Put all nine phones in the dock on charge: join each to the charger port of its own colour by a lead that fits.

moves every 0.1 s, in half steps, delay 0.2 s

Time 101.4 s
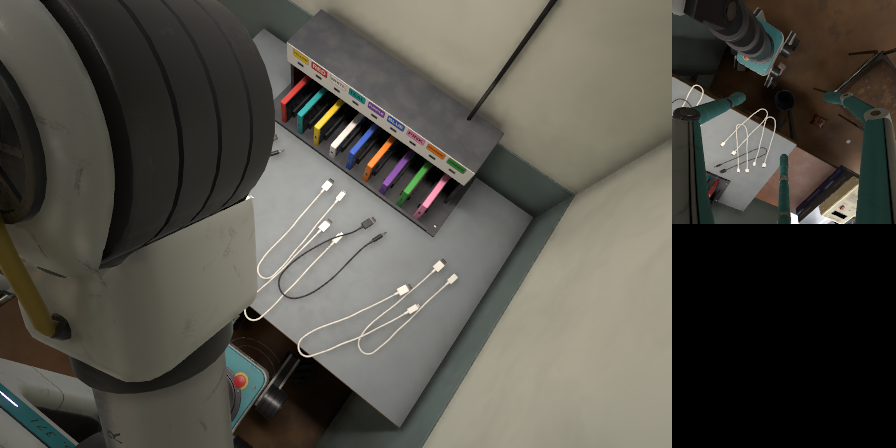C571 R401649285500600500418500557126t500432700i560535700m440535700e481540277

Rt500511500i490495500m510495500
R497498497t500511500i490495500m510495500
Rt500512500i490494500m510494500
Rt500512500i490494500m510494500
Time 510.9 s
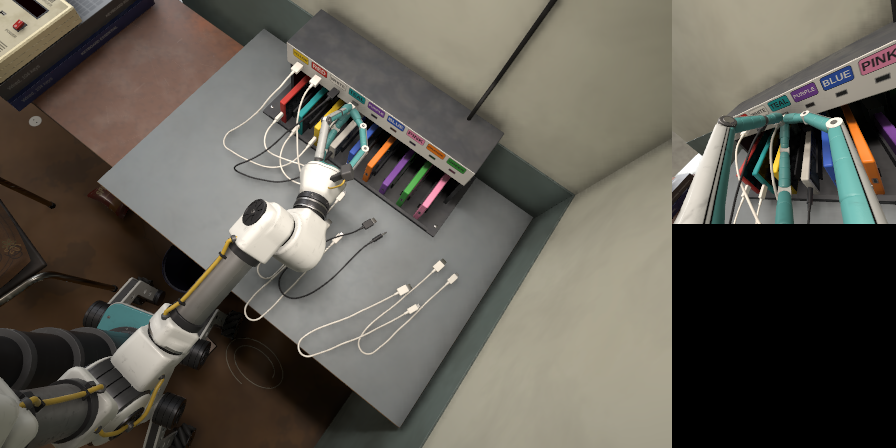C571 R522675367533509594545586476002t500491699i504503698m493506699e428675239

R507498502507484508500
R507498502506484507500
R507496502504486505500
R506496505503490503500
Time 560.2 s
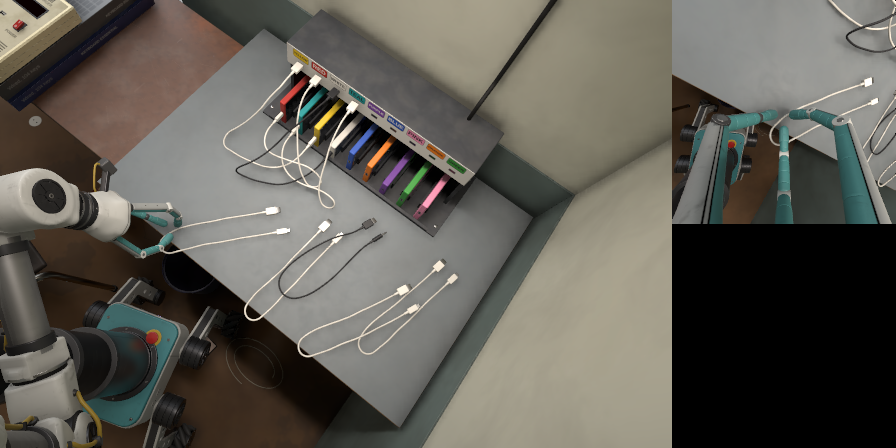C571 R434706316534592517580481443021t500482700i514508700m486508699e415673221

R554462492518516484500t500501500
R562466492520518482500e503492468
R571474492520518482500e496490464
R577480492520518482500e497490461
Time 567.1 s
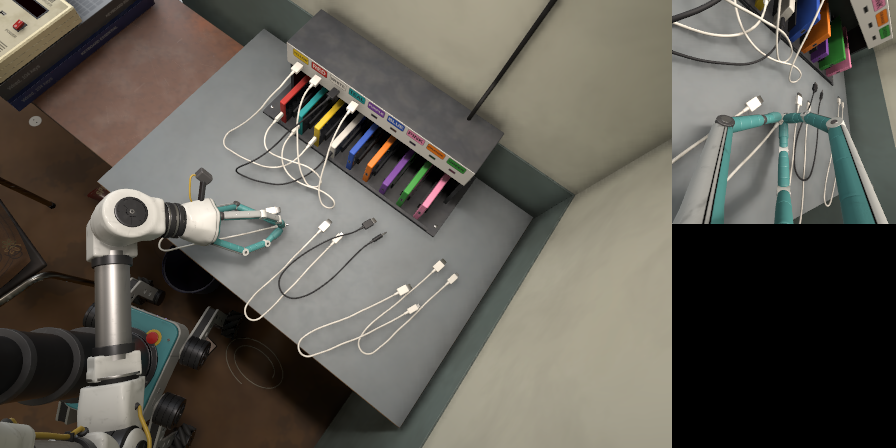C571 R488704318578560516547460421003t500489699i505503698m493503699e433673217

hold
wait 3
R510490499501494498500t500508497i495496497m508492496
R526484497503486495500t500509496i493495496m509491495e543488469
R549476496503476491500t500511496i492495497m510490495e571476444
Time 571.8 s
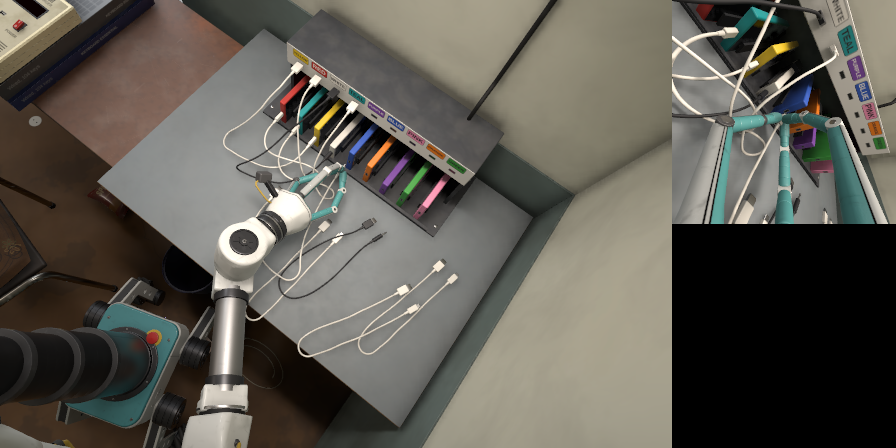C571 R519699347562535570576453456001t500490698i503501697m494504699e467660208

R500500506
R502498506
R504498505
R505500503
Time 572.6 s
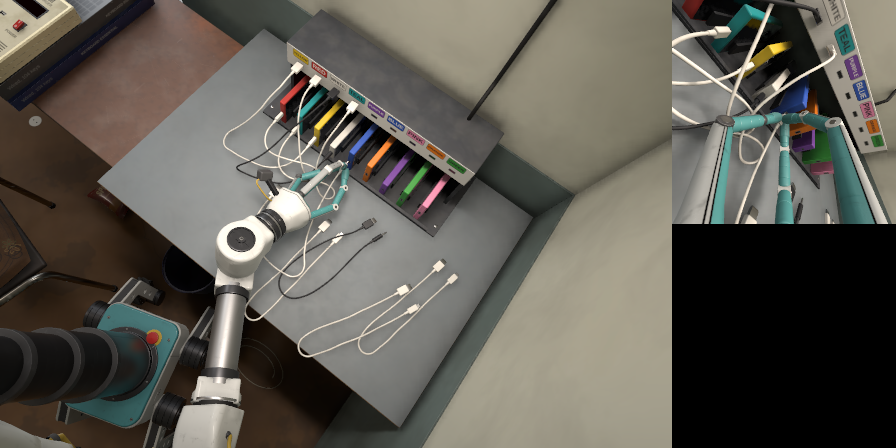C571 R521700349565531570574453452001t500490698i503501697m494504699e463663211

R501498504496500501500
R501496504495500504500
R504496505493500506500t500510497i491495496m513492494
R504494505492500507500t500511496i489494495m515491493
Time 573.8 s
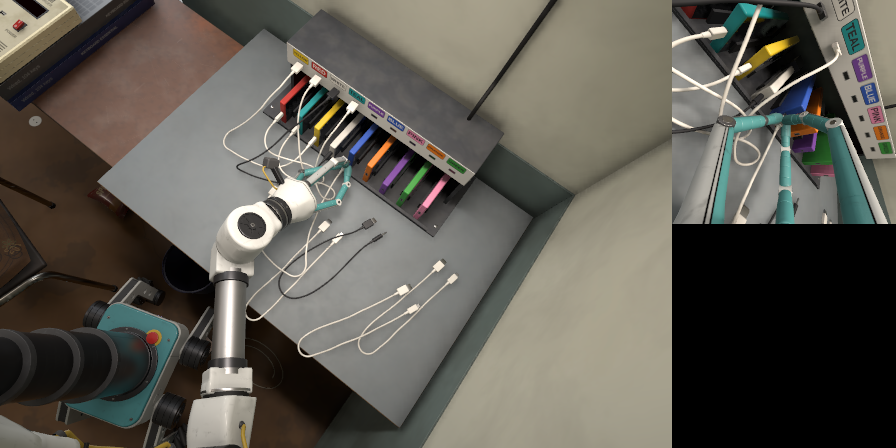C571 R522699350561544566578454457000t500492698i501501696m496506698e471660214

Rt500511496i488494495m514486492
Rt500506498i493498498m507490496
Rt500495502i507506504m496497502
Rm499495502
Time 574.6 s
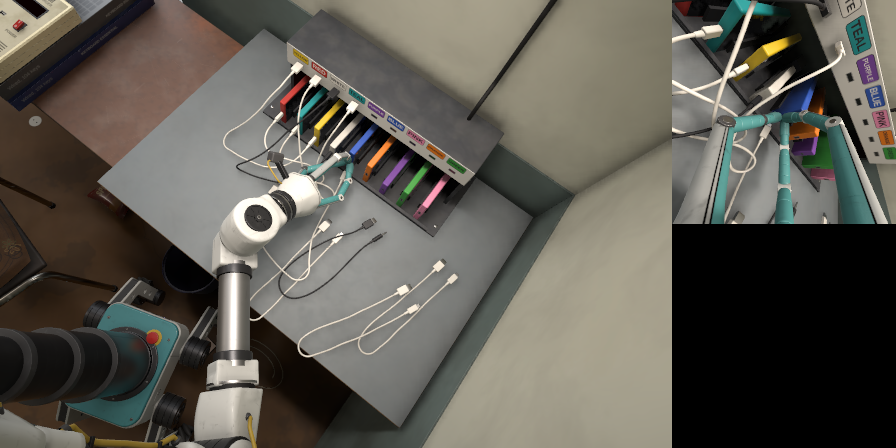C571 R523699352561546565579454458000t500491699i504500698m496503700e473659216

Rt500502501i498501502
Rt500503501
Rt500505500i497500501m502499499
R500498500t500507500i496499501
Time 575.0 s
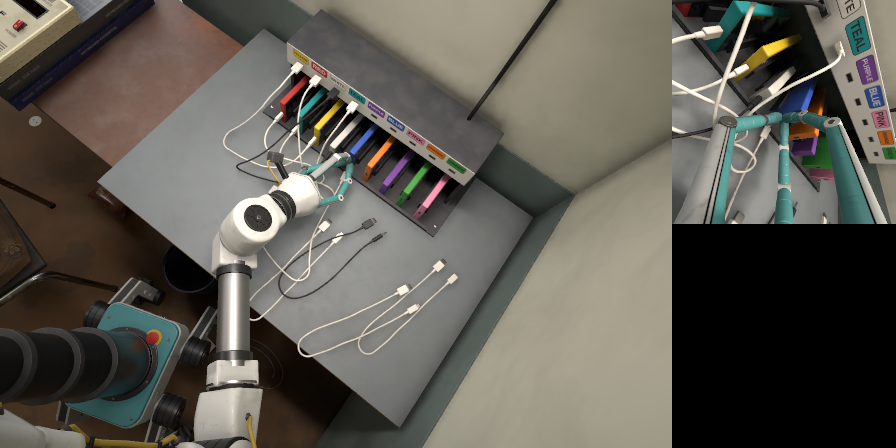C571 R523699352561546565579454458000t500491700i503500699m494503701e473659216

Rt500508499
Rt500509499i496498500
Rt500509496i493496497m509495496
Rt500515493i485492493m517490492
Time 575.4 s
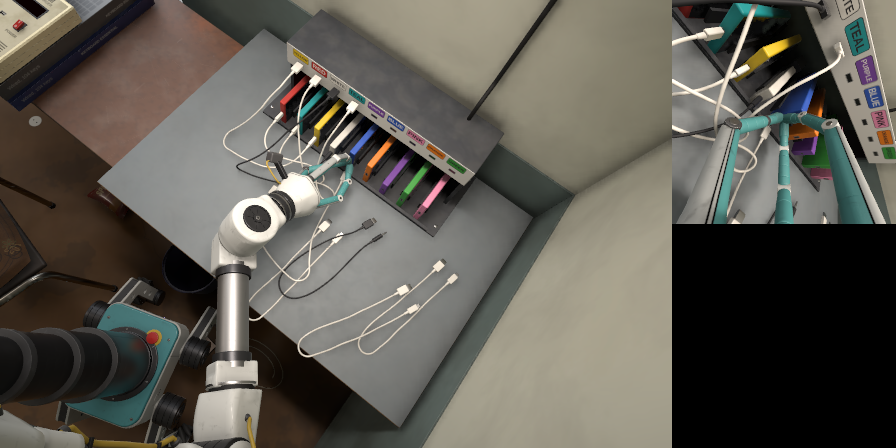C571 R522699352561546565579454458000t500494702i503502700m493504701e473659215

Rt500521491i478487489m524486489
Ri478487489m524486489
Rt500520492
hold
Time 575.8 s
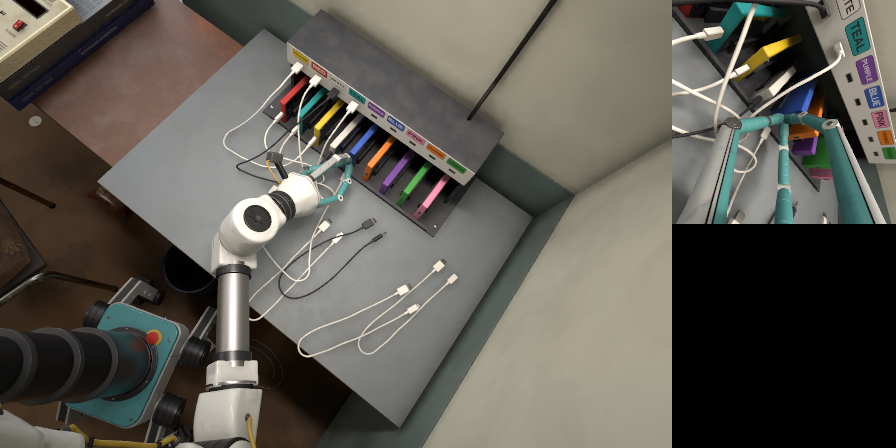C571 R523699352561546565579454458000t500495700i502502700m495502700e473659215

hold
hold
hold
hold
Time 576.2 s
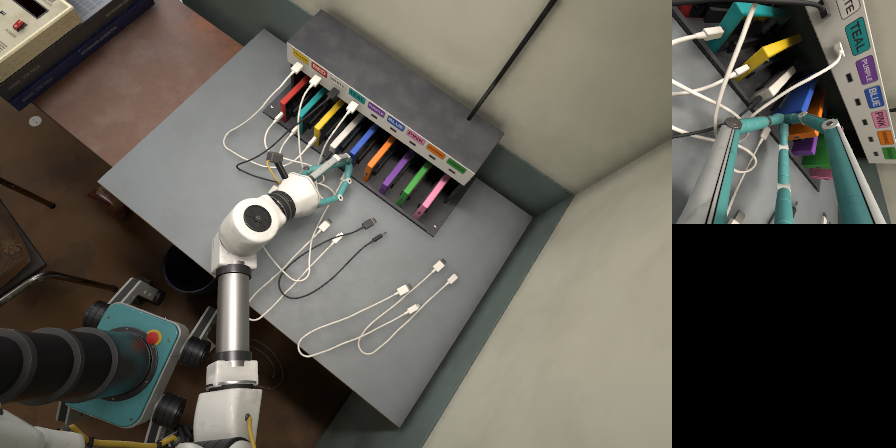C571 R523699352561546565579454458000t500495700i502502700m495502700e473659215

hold
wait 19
R491496490
R483494476t500517493i482489491m520489491
R471482457495500504500t500515495i484490493m517491493
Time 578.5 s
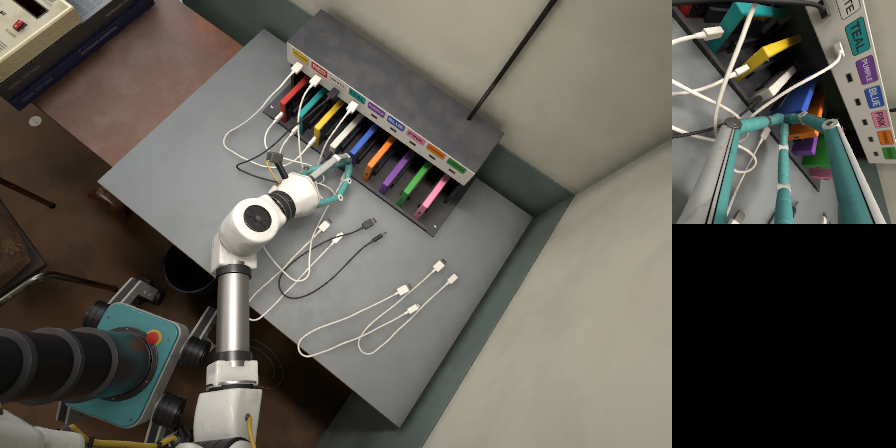C571 R523699351561546565579454458000t500495700i502502700m495502700e473659215

R464468440492502509500t500513495i486491494m516492493e516472449
R465456429486502515500t500508496i491494495m510494495e535458448
R466452427480504518500t500498498i501500498m500500498e544452452
R463458425477504521500t500491499i508504499m494504499e544452458
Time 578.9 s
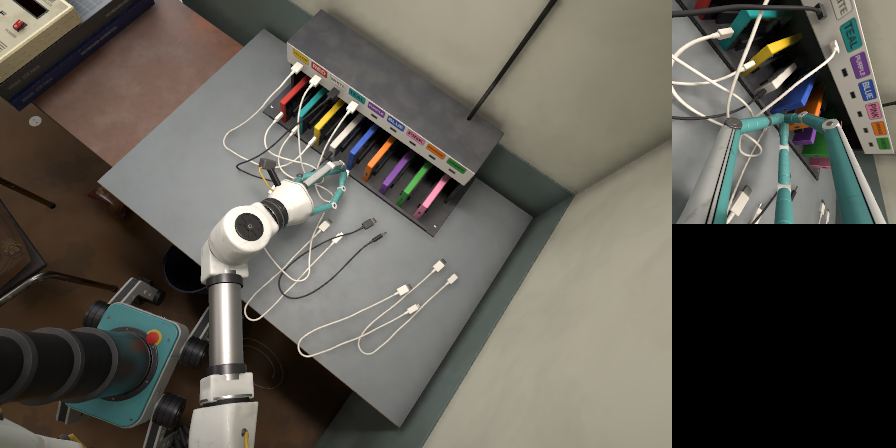C571 R519697345560549563580456459000t500495701i503502700m495503701e473658210

R457470425475504522500i509505500m493504500e539454462
R451492425476504524500e527462465
R449508427476504524500
R449524434476504524500
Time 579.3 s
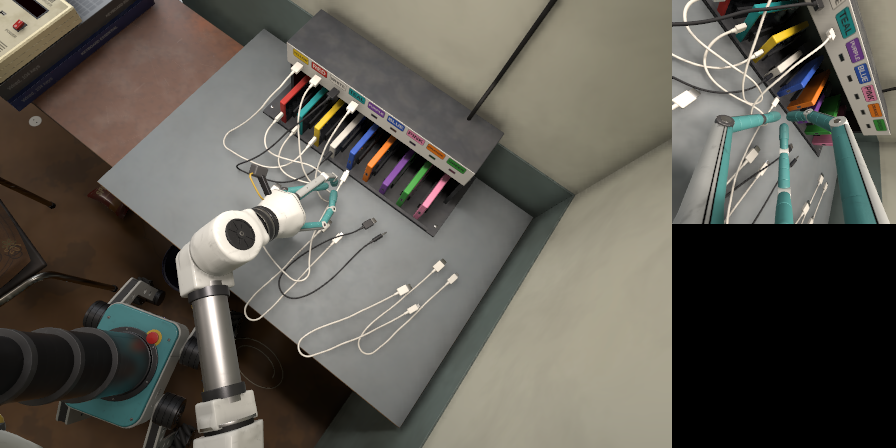C571 R511692331553565555584462463014t500486699i512507699m488507700e480649202

R449534440475502522500
R456536448482502516500
R463532459488502510500e495492476
R473524471
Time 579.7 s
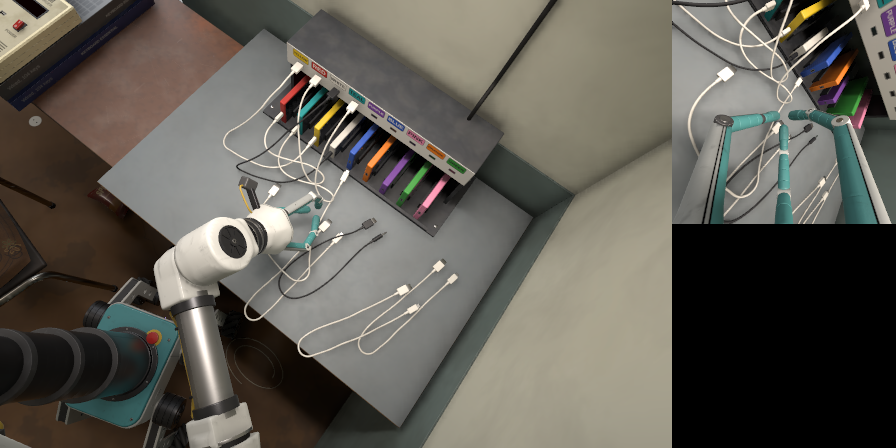C571 R504697322546576546588467465016t500486699i513507699m488507700e480647199

R482514480
hold
R493502496
hold
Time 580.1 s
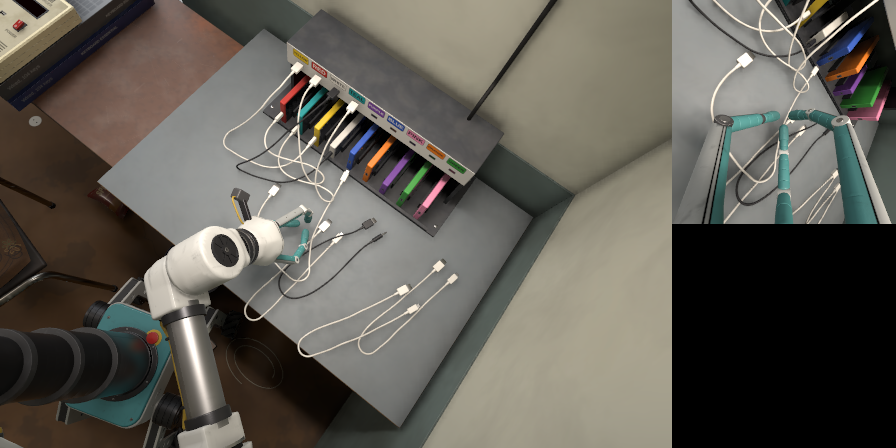C571 R500701317544579543589469466016t500486699i513507699m488507700e479647196

hold
hold
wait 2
R507498475495488504500t500501500i499499500m501500500
R515498452492476507500
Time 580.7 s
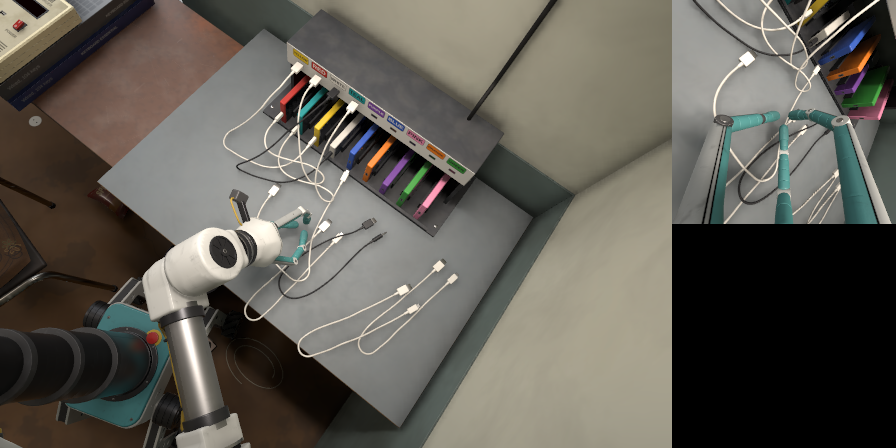C571 R499701317544579543589469466016t500486699i513507699m488507700e478647196

R522498433488466508500
R521500429486464508500
R519502436484462509500e566366449
R517506445484462509500e563370467
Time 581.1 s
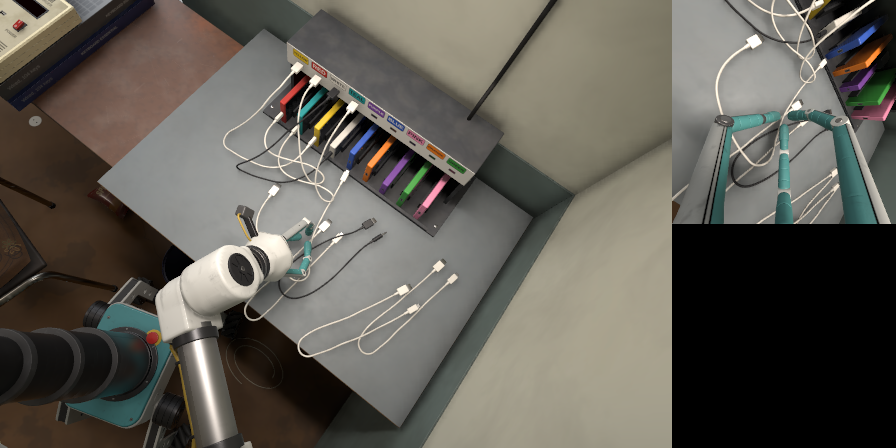C571 R502702308535583544594471481014t500487699i512506699m488507700e486632186

R514510456484462509500e560380484
R511512466484462509500e554396499
R510514476484462509500e544420508
R508516483486464508500e533444511
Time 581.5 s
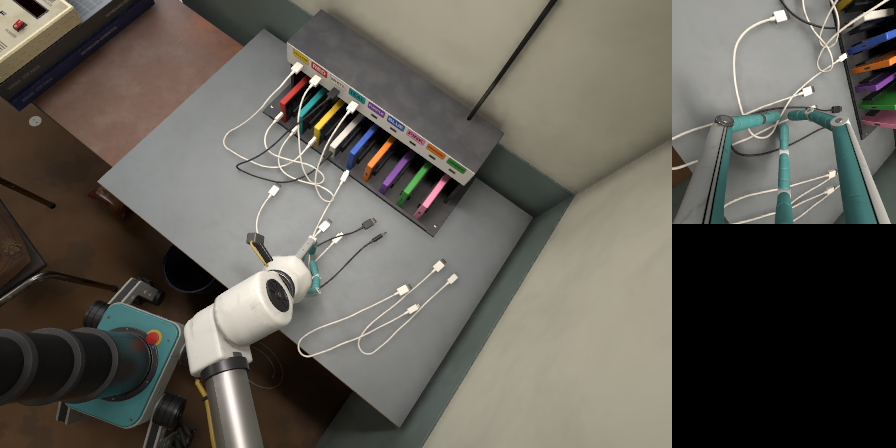C571 R504704300521588543597475504014t500487699i512506699m488507700e495613182

R505516488489474505500e517474508
R502514493e500500500
R501510496e490514495
R498508499e485522492
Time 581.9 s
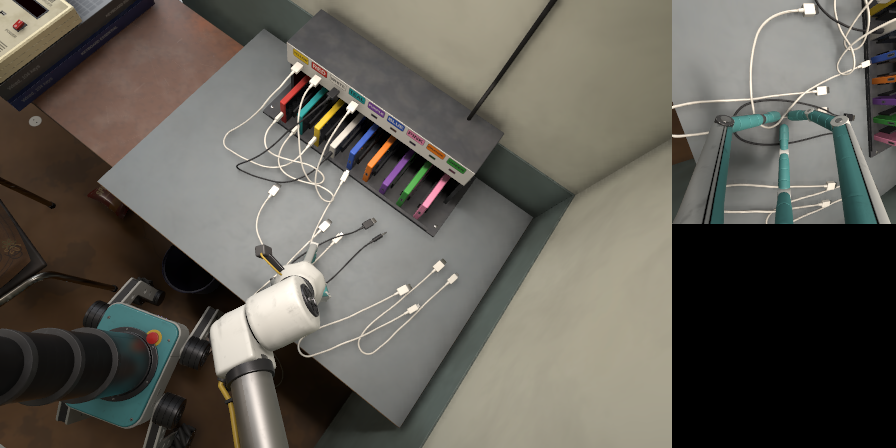C571 R504707297511591540596480521014t500487699i512506699m488507700e499608183

R498504499500500500500
hold
hold
hold
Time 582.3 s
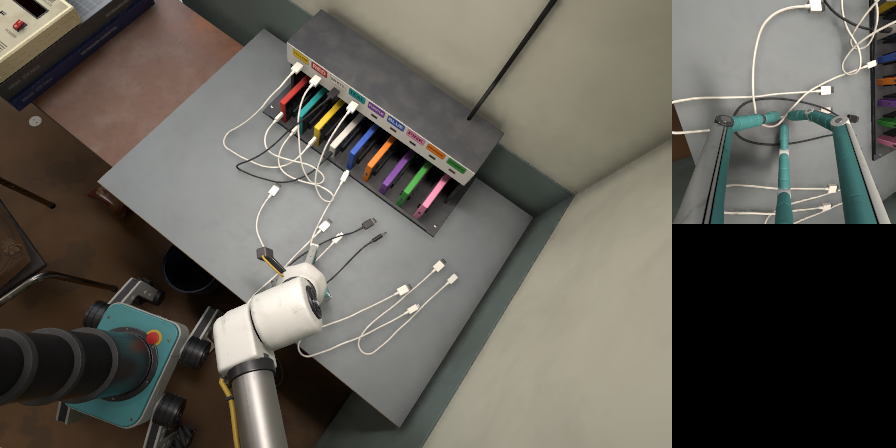C571 R504708297510591539596480521014t500487699i512506699m488507700e497610183

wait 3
R497500497t500505500i496498500m505497500
hold
R496500495t500505500i496498500m505497500
Rt500505500i496498500m505497500
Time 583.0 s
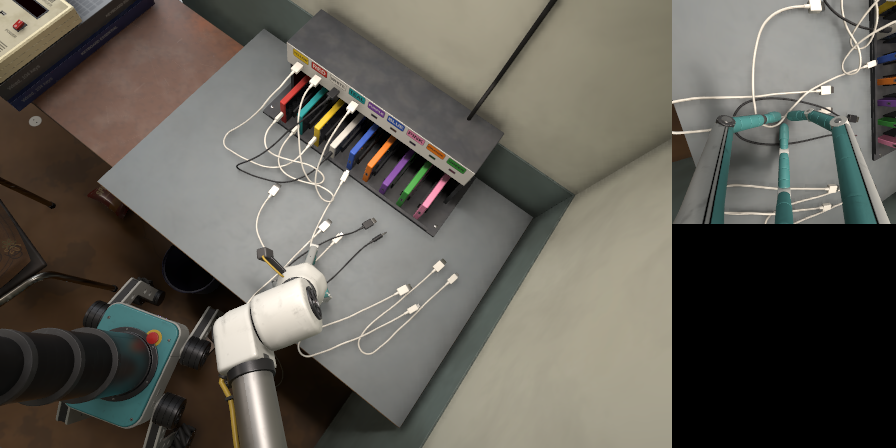C571 R504708296510591539596480521006t500491699i509505699m492505700e497611182

Rt500505500i496498500m506497499
R496498499t500506500i495497500m506496499
R491494492498504501500t500507500i495497500m507495499
R485488486496508501500t500503499i494496499
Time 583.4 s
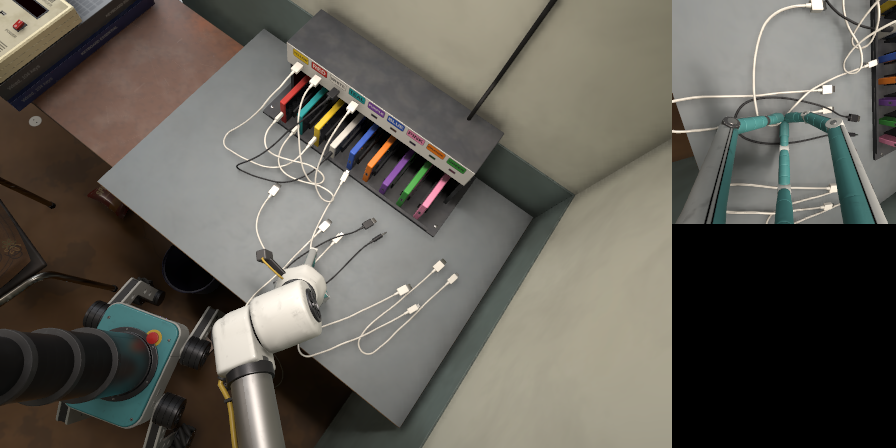C571 R504708296510591540596480521001t500494701i506504700m494504701e496611182

R479484477494514502500i493495499m503497498e472520477
R473482472494516502500t500510496i492494496m510493495e458534471
R464482471492520502500t500513496i490494495m512493494e457538473
R459484473490522503500
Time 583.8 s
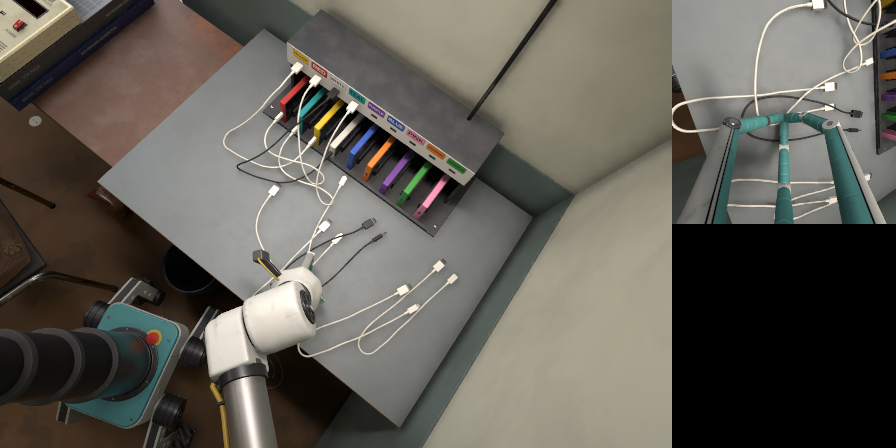C571 R502707294511592537597481517000t500493701i504503701m494503701e495612180

R451488477490524503500
R446492478491524505500
R439494485491526505500
R438496489491526505500e489536514
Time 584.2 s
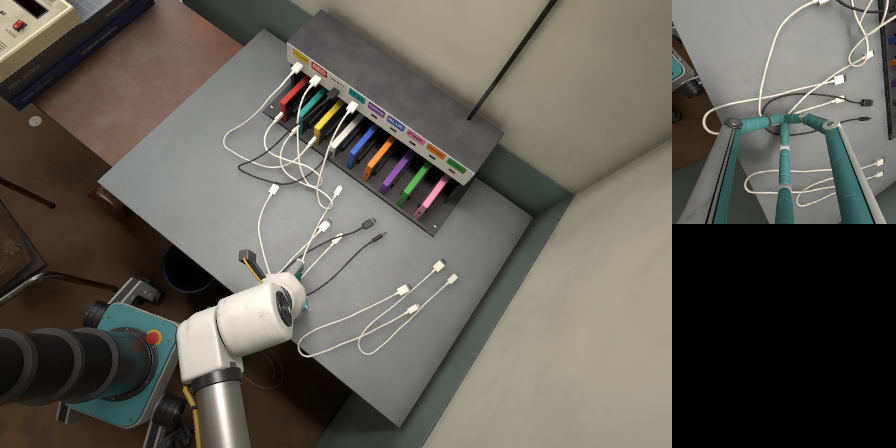C571 R495705288514594531599484505000t500495701i503503700m495505701e488619177

R447498497492522502500e497530518
R461500501494516502500
R470500503498512501500
R481498506500510500500e458550498
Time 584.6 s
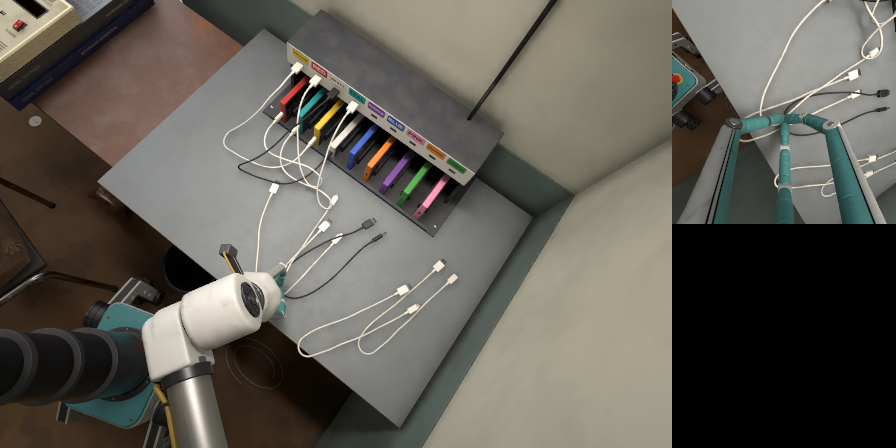C571 R487705287516595525599485493000t500495701i503503700m495505701e486624180

R487494506503510497500e388602489
R485496506501510498500e322652498
R470500505500512500500e278670524
R448502509497518503500e278656555
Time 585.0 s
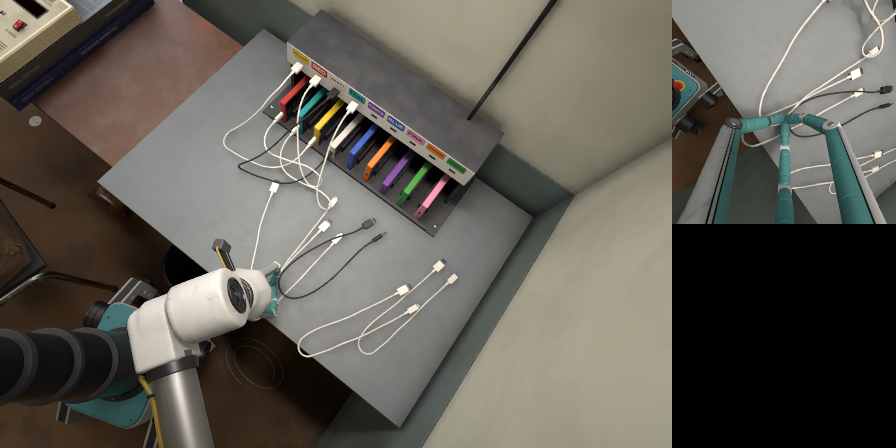C571 R485704288518595525598485487000t500495701i503503700m495505701e473638179

R434504517497524503500e326616566
R429504527498530501500
R430504533498532501500
R433502534500530500500
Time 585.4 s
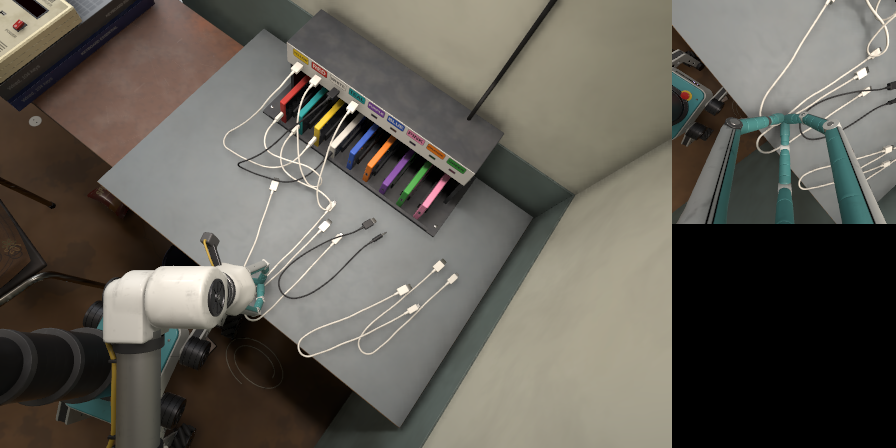C571 R478705289519596522597486478000t500495701i503503700m495505701e448656186

R434502536500528500500
R435502536501524498500
R435504536503522495500e450524542
R435504534503518495500e454518534
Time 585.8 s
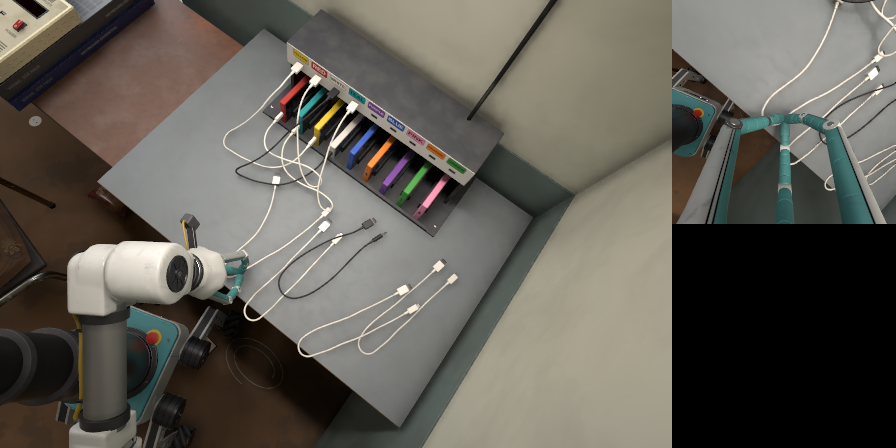C571 R467706295523596518591486461000t500495701i503503700m495505701e432666198

R437504533503516495500e455514532
R440504530503514495500e455512530
R442504530503514495500e454510528
R443504527503514495500e455508526
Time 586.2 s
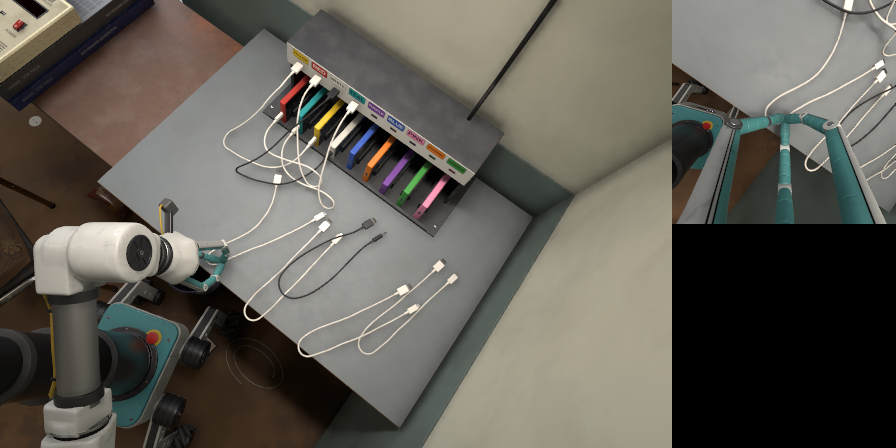C571 R457707300528595517586484452000t500495701i503503700m495505701e425669204

R447504526503514497500e459506524
R449506525503512497500e463506521
R452504522503512497500
R458504521503510497500
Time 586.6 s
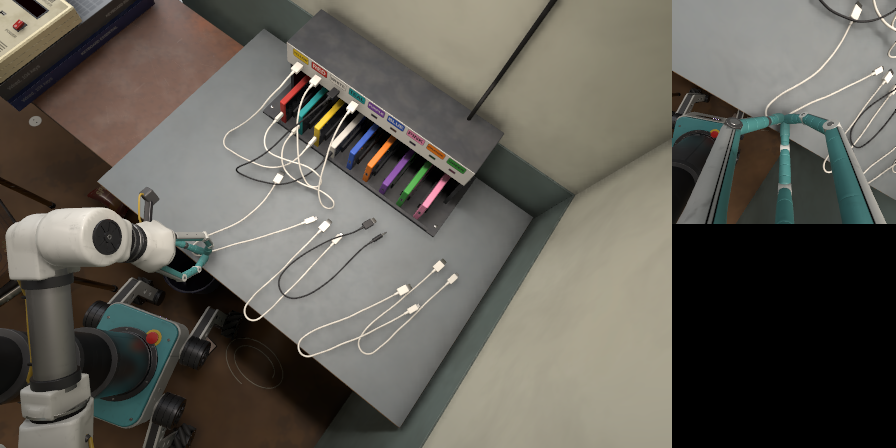C571 R449708305531594516582482446000t500495701i503503700m495505701e418670209

R463502517503510497500
R474502512501506498500
hold
hold
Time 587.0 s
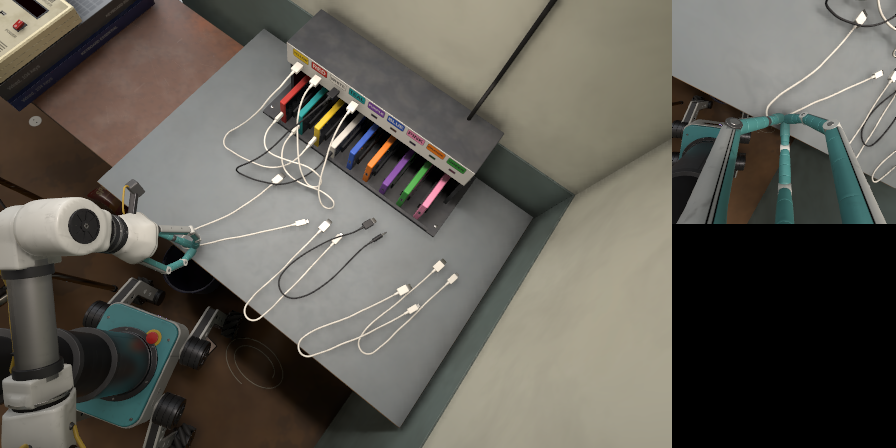C571 R444708308533593516579482441000t500495701i503503700m495505701e412670212

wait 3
Rt500509497i494495497m510492496
hold
hold
Rm510493496
Rt500504498i498497498m505496497
Rt500495498i506502499m496500498
Rt500490498i510505499m492503498
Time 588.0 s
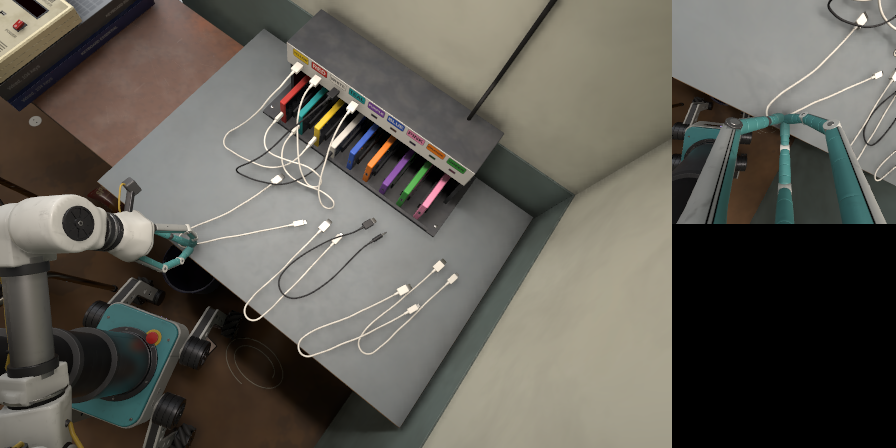C571 R443709308534593516578482441000t500494701i503503700m495505701e412671212

Rt500489499i510505500m491504499
R498498501
Rt500497500m498501500
hold
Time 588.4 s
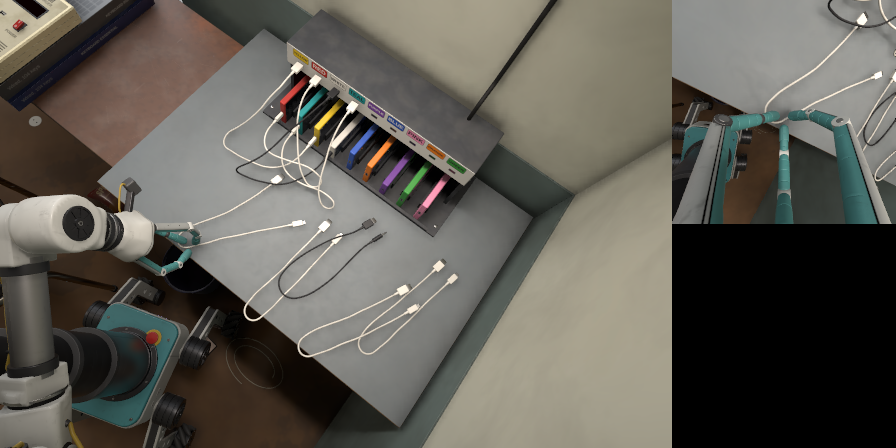C571 R443709308534593516578482441018t500484699i513508699m487508699e412671212

Rt500500501
R498496501t500502500i495497499m504497499
R498494501t500503499i494497498m505497498
R498486501t500499500i501500500m499501500
R500476500502500499500t500499501m497502501
R511466503507504494500
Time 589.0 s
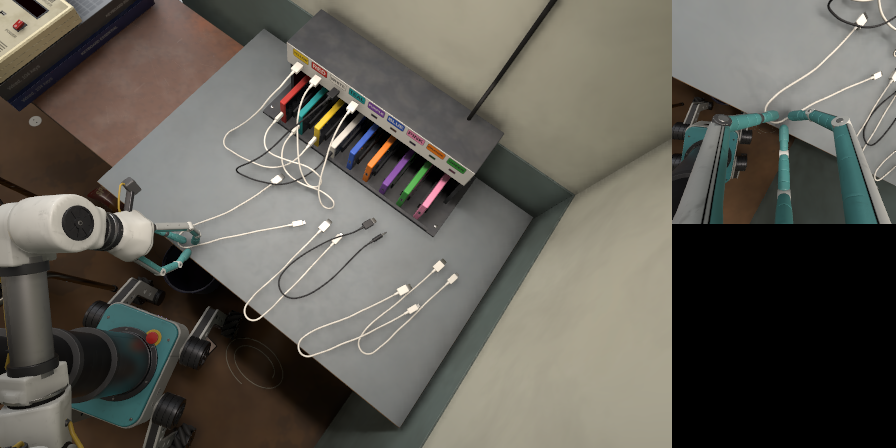C571 R443708308534593516578482441012t500485699i510506698m490506698e412671212

R524460503512508490500e512500497
R538458508514512485500e519500492
R548462509518512484500e524500489
R558466512520514482500e525498486
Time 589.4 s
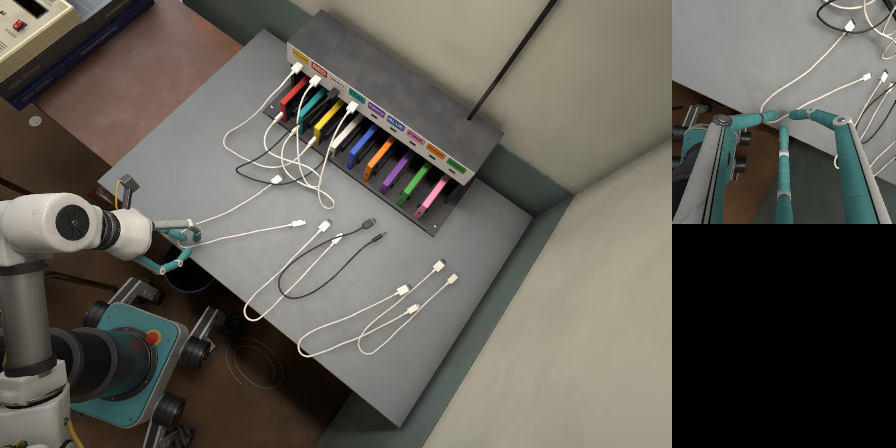C571 R445703309537591518576482438019t500484700i514508699m486508699e413671212

R566472512520514482500
R572478516520514482500
R576486517520512482500
R580494518518512484500e538498487
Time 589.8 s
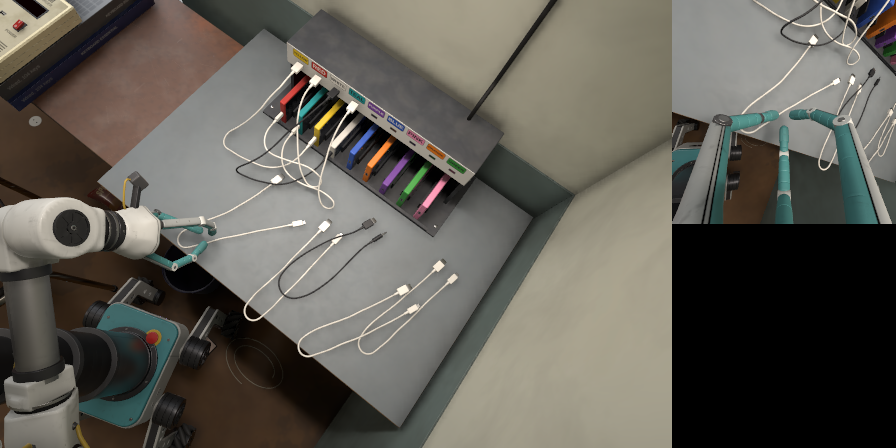C571 R456698311547585524570481431019t500484700i514508699m486508699e416671211

R583500519518512484500e540498488
R583504521518512484500e541500490
R581508522516510485500e540500493
R577510519515510487500e536498494
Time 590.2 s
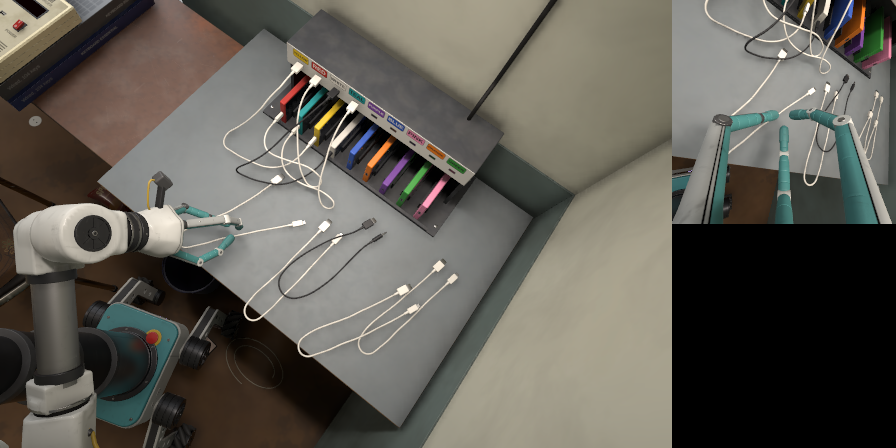C571 R469696314556578529563483424019t500484700i514508699m486508699e422670209

R570510517513508488500
R556510515510506491500
R543508510508504493500
hold
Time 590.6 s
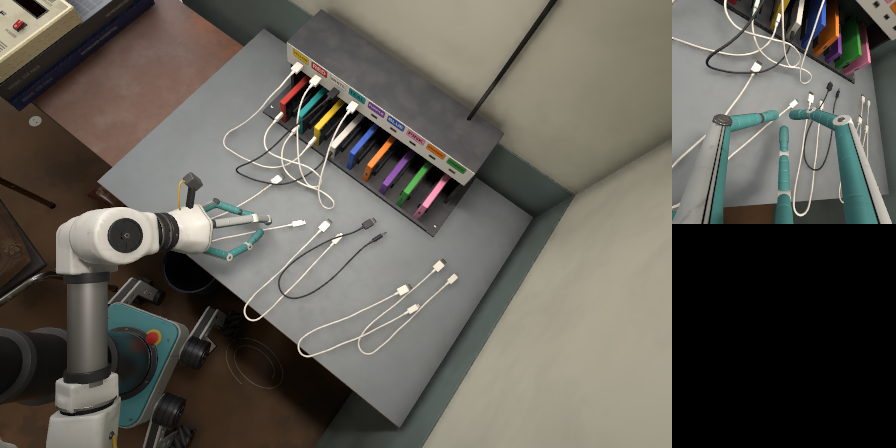C571 R482698317563571531558484420019t500484700i514508699m486508699e427670208

R511500503
hold
hold
hold
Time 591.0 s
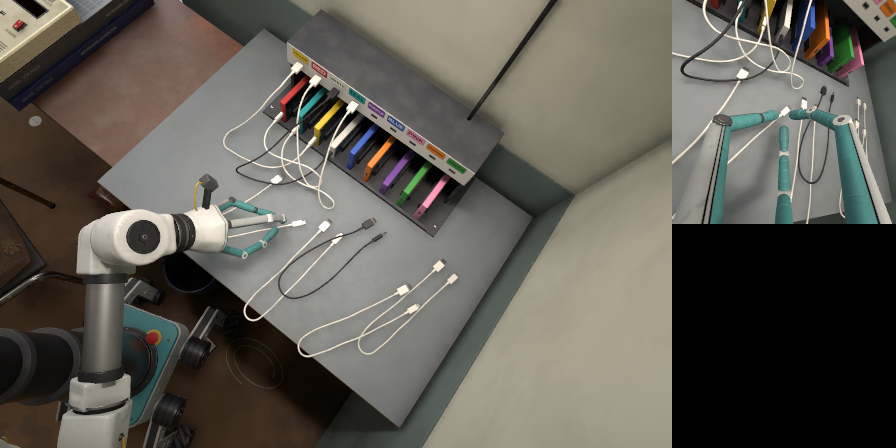C571 R487699318565569532556486419019t500484700i514508699m486508699e428670208

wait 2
R507502502t500504499i498499500m502499500
R518506505t500505499i496498500m504498500
R531512507499502498500t500504500
R540518509t500501500e530502510
R542526508t500506498i493496497m507496497
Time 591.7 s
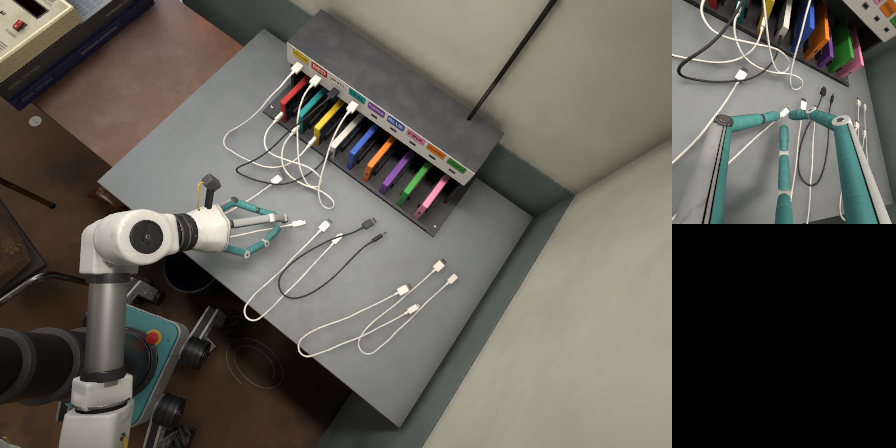C571 R489699318565569533556486419012t500488699i511506699m489507699e429670209

R538534508t500501500i499499500m501499500
R524534505t500504499i495497498m505497498
R513530502t500497501i503502502m497502502
R502524501t500498501
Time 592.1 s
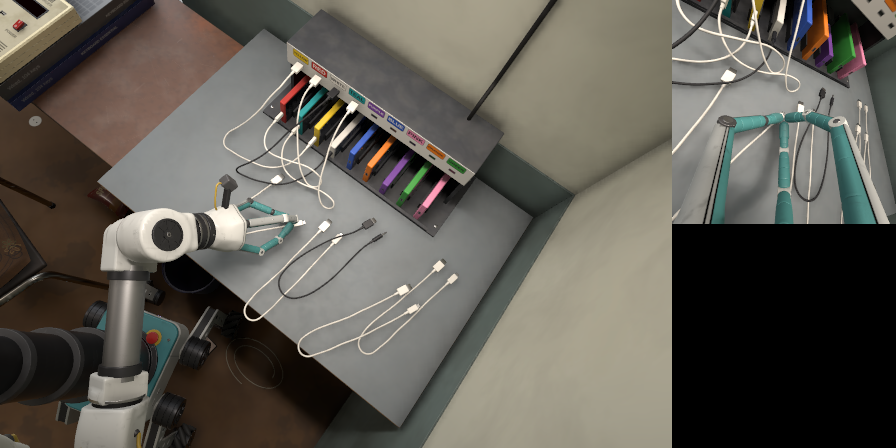C571 R495703320565569532556485418002t500492698i507504698m494504698e432671210

R500518500
R498510501
hold
hold
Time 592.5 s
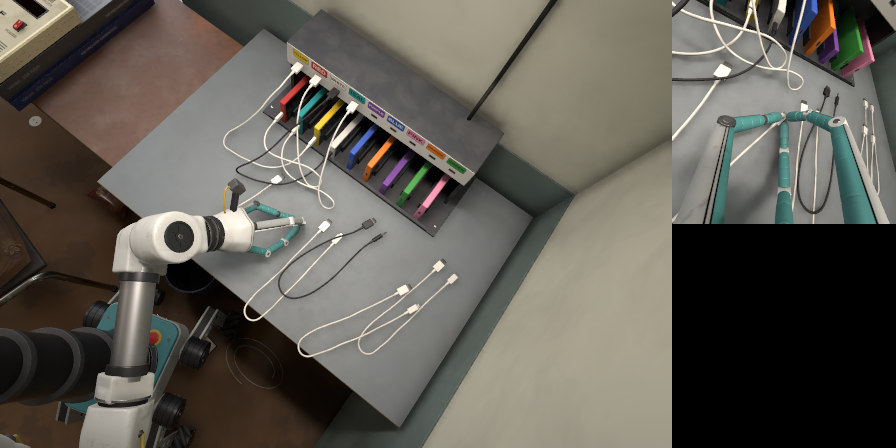C571 R496708320565569532556485418008t500489700i509505699m491505699e433670210

R498502499498500501500
Rt500499500
hold
Rt500496501i502501500m497501500
R498502501496500499500t500495501
R499502502491500498500t500494501
R498502507489500497500
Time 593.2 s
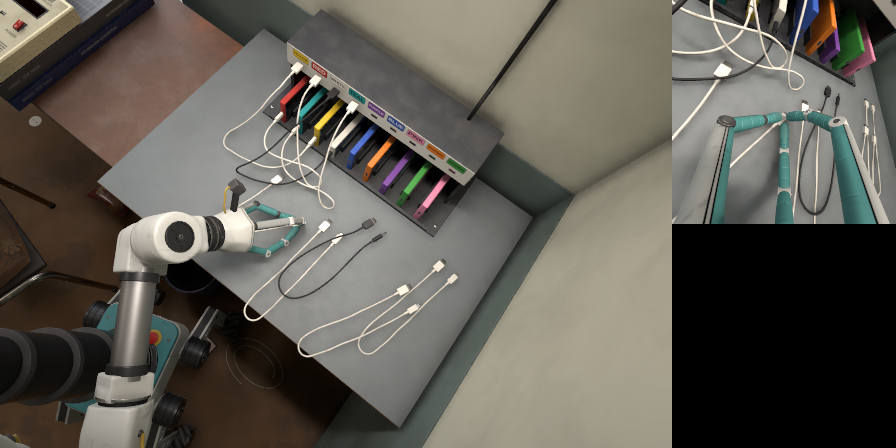C571 R497708320565569532556485418009t500490699i510506700m490506700e433671210

R497502509489500497500
R495502510485502492500
R494502508480502489500e507508538
R494502508479502485500
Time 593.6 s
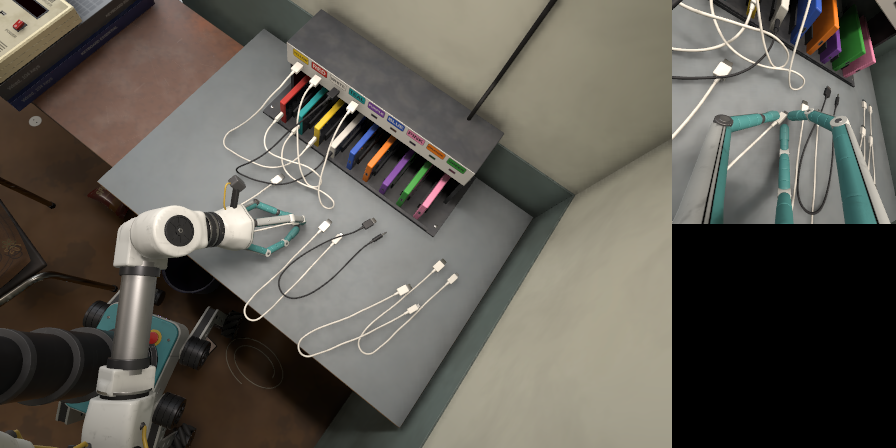C571 R497708321566569528555480419015t500485700i511506700m489507699e433672214

R493502506480500481500t500501500m498499501
R491504505486500479500
R488508503491500478500t500501500
R490506503495500483500
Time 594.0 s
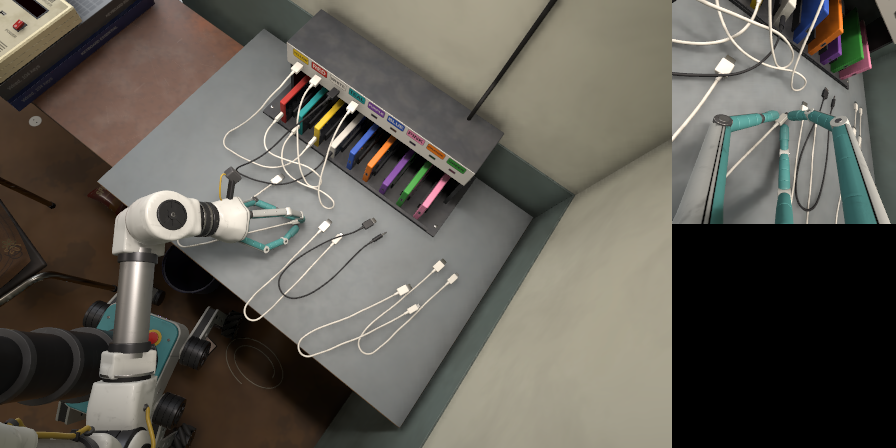C571 R496708322572566520552467422015t500485700i511507700m488507700e433673219

Rm500499500
hold
Rt500502501i497499500m503497500
Rt500504501i495497500m505496500
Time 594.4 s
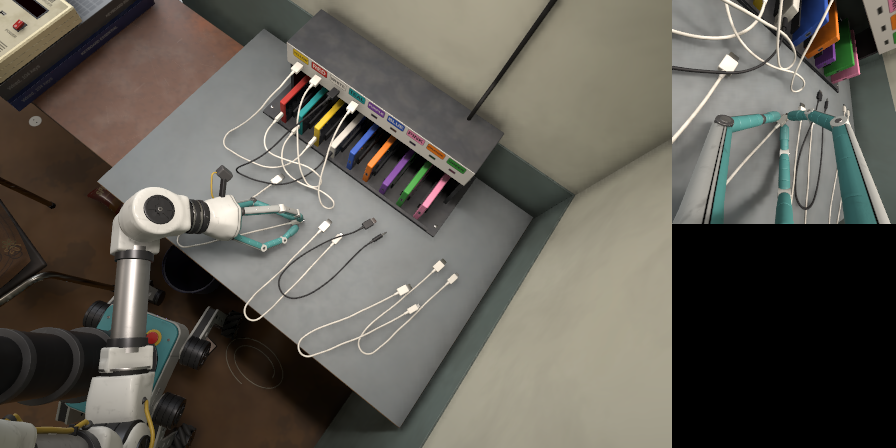C571 R496708322578560518549460423013t500487699i511507700m488507700e433673220

R498502499t500505500m505496499
Rt500499500i495497500m501499499
Rt500503499i497499499m504497498
Rt500507498i493496497m509494497
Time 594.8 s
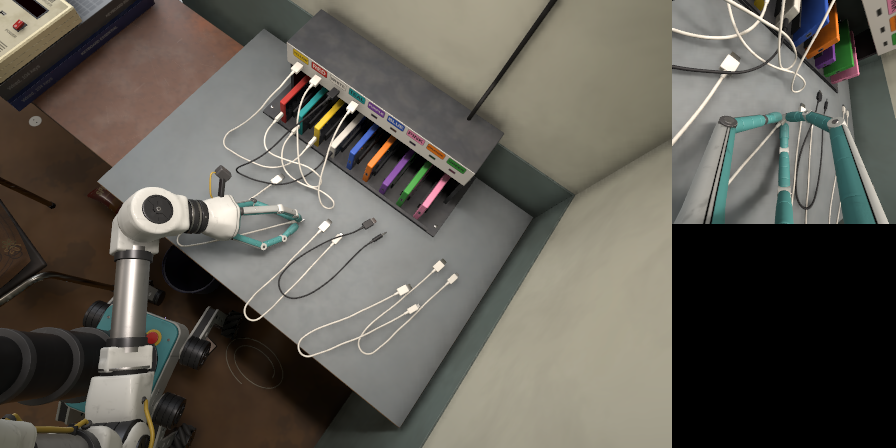C571 R495709322578560518549460423006t500490700i508504700m491506700e433673220

Rt500510497i489494495m512492495
hold
Ri489496496m509491496
hold
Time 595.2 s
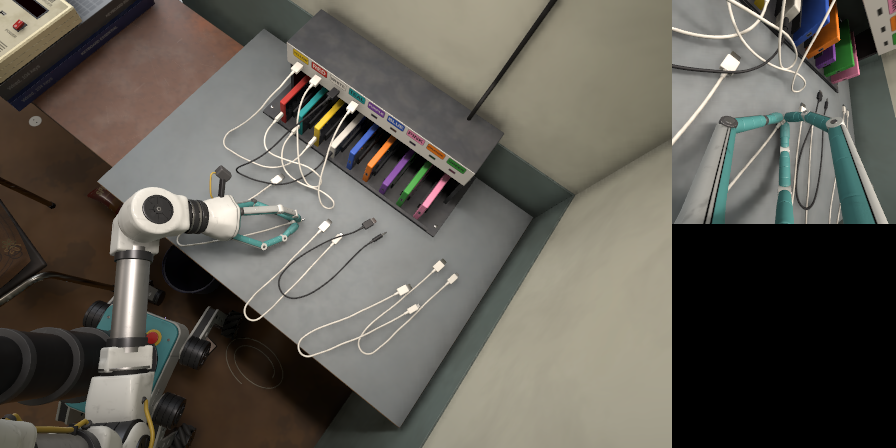C571 R496709322578560518549460423003t500492699i507503699m494506700e433673220

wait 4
Rm508490496
R499496498
R499492498
R499484498
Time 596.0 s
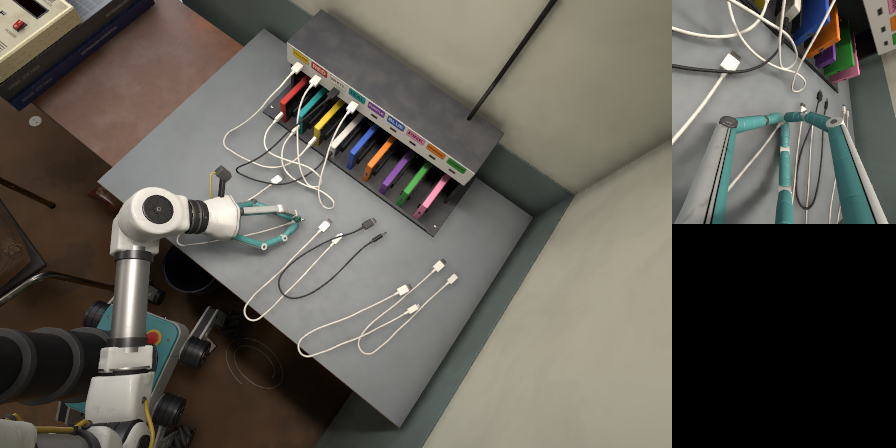C571 R496709322578560518549460423003t500492699i507503699m493505700e433673220

R498478501t500506498i493499498m505491497
R498474501i495499498
R498474501e506500505
R498476499i497499498m508492496e507500504
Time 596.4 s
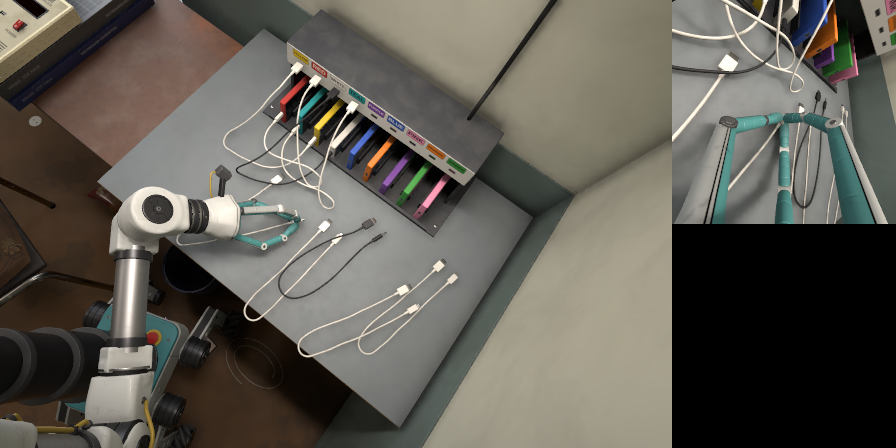C571 R496707322578560518549460423002t500491700i504503699m492505700e433673220

R498482501
R498488501
Ri498498499
hold
